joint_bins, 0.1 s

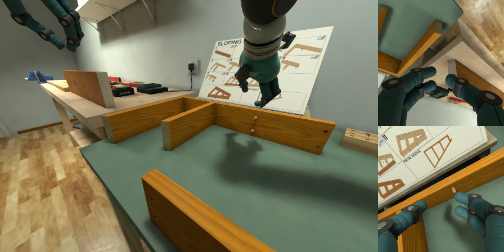R joints 129 48 -123 112 -120 70 73, 572 -189 165, 64 -34 -69, -74 -54 -41, 41, tips 0 -30 146, 12 29 147, -12 29 147. L joints 134 87 -108 119 -95 63 151, 524 269 288, 54 1 -84, 0 100 1, 13, tips 0 15 145, 12 -15 147, -12 -14 146. Torso joints 457. Base. Head 0 25. Camera 199 -2 235, 91 0 -42, 0 -100 0

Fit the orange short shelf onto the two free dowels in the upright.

128 128 128 127 128 128 128 84 128 128 128 128 128 128 128 128 128 128 128 128 127 128 128 128 27 128 128 128 128 128 128 128 128 128 128 127 135 123 128 128
